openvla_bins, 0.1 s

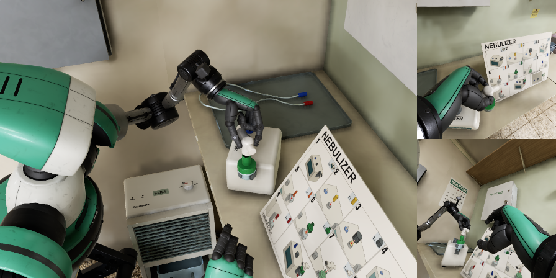R 27 190 781, 14 -42 90, 26 -86 -44, 29, tips 15 17 124, 15 77 125, 6 44 74, -10 40 66, -21 39 60. L 92 7 1006, 12 99 4, -99 12 -1, 12, tips 15 -29 124, 15 -66 125, 6 -45 63, -10 -43 55, -22 -42 51. Base. Camera 867, -7 -77 -64

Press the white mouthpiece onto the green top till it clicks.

128 128 128 128 128 128 76 128 128 128 128 128 128 128 128 128 128 128 128 128 128 128 128 130 129 128 128 128 0 128 128 128 128 128 128 128 128 128 128 128 128 128 128 128 128 128 128
